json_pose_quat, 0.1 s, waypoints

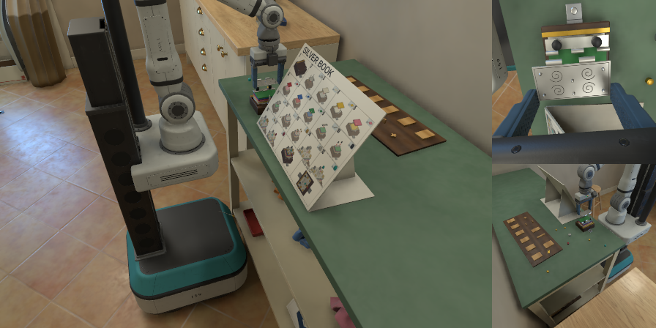R 372 -25 961, 0 0 -100, 100 1 0, 79. Base. Camera -30 -1033 1506, 23 73 -64, 95 -31 -1
{"arm": {"position": [0.372, -0.025, 0.961], "rotation": [0.000, -0.704, -0.711, 0.000], "gripper": 0.079}, "base": [0.000, 0.000, 0.000]}

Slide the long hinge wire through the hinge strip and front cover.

{"arm": {"position": [0.371, -0.025, 0.962], "rotation": [-0.002, -0.704, -0.710, 0.002], "gripper": 0.071}, "base": [-0.039, 0.000, 0.000]}
